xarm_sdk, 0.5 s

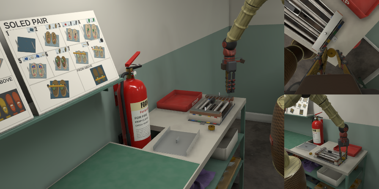R 370 -420 88, 0 -1 -100, 37 -93 1, 31. Base. Camera 462 1263 645, 25 -91 -32, -97 -23 -9
arm.set_servo_cartesian([370.4, -420.5, 88.3, 179.7, 0.0, 21.9])
arm.set_gripper_position(202)
base.move(0.0, 0.0, 0.0)

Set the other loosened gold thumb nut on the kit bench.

arm.set_servo_cartesian([339.7, -444.7, 42.8, 179.8, -0.5, -26.3])
arm.set_gripper_position(151)
base.move(0.2, 0.2, 0.0)
